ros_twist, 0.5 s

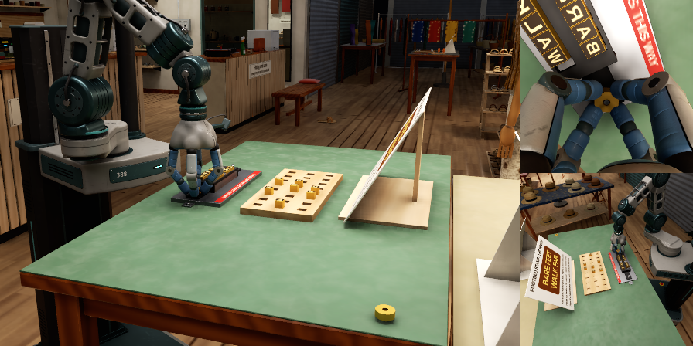R 409 33 33, 0 0 -100, 71 -71 0, 20, tips 0 -19 157, 19 0 157, 0 20 157, -20 0 157. Base. Camera 1358 -717 400, -68 69 -27, 71 70 0

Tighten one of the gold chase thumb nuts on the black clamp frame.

twist: {linear: {x: 0.000, y: 0.000, z: 0.000}, angular: {x: 0.00, y: -0.01, z: -1.28}}
gripper: {position: 0.005}
thumb: {thumb_x: 0.000, thumb_y: 0.000, thumb_z: 0.000}
index: {index_x: 0.000, index_y: 0.000, index_z: 0.000}
middle: {middle_x: 0.000, middle_y: 0.000, middle_z: 0.000}
ring: {ring_x: 0.000, ring_y: 0.000, ring_z: 0.000}
cmd_vel: {linear: {x: 0.000, y: 0.000}, angular: {z: 0.000}}
